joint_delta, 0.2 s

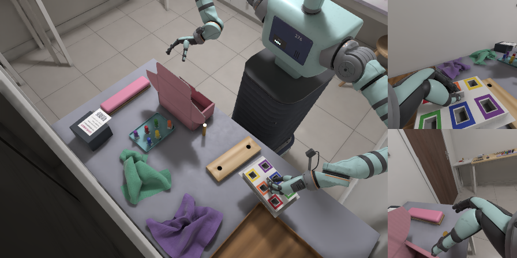R joints -66 132 41 144 43 -98 -117, 413 -332 155, 81 24 -54, 17 -97 -18, 81, tips 13 -10 103, 18 89 104, 3 90 105. L joints 15 81 -14 106 107 -41 41, 497 341 137, 5 -62 -79, -100 -7 0, 0, tips 12 -32 104, 18 -43 105, 3 -46 105. Torso joints 219. Base. Camera 912 401 988, -33 -39 -86, -79 62 3

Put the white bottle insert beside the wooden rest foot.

R500498499502499499500500 L497502502502500502501500t502488496i499508497m500504498 B519504437
